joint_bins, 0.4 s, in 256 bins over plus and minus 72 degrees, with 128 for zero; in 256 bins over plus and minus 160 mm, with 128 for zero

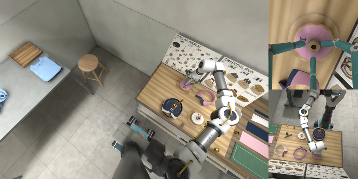R joints 91 22 -97 50 -86 83 -138, 701 -121 77, 0 0 -100, 97 -24 0, 43, tips 0 -28 199, 24 14 199, -25 14 199. Torso joints 338. Base. Camera 65 26 1038, 29 21 -93, 58 -82 -1

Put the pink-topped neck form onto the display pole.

126 128 128 127 127 126 128 63 128 128 128 128 128 128 128 128 128 128 128 128 128
